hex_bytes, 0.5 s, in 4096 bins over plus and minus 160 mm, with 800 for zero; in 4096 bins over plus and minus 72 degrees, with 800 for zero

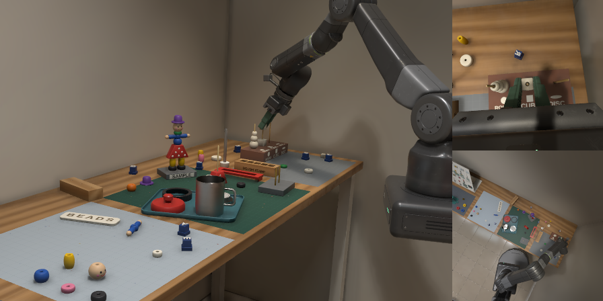R 149 348 1907, -44 86 26, 51 0 86, 19. Base. Camera 458, 1 23 97, 100 -4 0

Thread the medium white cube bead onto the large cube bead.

754803929800800800D97800800800
